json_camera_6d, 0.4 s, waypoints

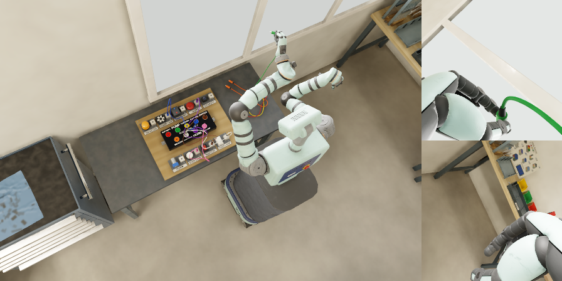R 758 -327 1915, 8 52 85, 79 -56 26, 11, tips 13 23 104, 13 55 105, 5 37 62. L 305 -502 1488, -35 -76 55, -8 61 79, 1, tips 16 -30 104, 16 -49 105, 6 -38 52. Base. Camera 2694, 7 -33 -94
{"right": {"position": [0.758, -0.327, 1.915], "rotation": [-0.609, -0.650, 0.456, 0.789, -0.557, 0.260], "gripper": 0.011, "thumb": [0.013, 0.023, 0.104], "index": [0.013, 0.055, 0.105], "middle": [0.005, 0.037, 0.062]}, "left": {"position": [0.305, -0.502, 1.488], "rotation": [0.935, -0.232, 0.267, -0.076, 0.606, 0.792], "gripper": 0.001, "thumb": [0.016, -0.030, 0.104], "index": [0.016, -0.049, 0.105], "middle": [0.006, -0.038, 0.052]}, "base": [0.000, 0.000, 0.000]}

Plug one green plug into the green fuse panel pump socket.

{"right": {"position": [0.758, -0.327, 1.915], "rotation": [-0.608, -0.650, 0.456, 0.789, -0.557, 0.259], "gripper": 0.011, "thumb": [0.013, 0.023, 0.104], "index": [0.013, 0.056, 0.105], "middle": [0.005, 0.037, 0.062]}, "left": {"position": [0.306, -0.502, 1.488], "rotation": [0.935, -0.232, 0.267, -0.076, 0.606, 0.792], "gripper": 0.000, "thumb": [0.019, -0.050, 0.095], "index": [0.017, -0.030, 0.096], "middle": [0.006, -0.038, 0.052]}, "base": [0.000, 0.000, 0.000]}
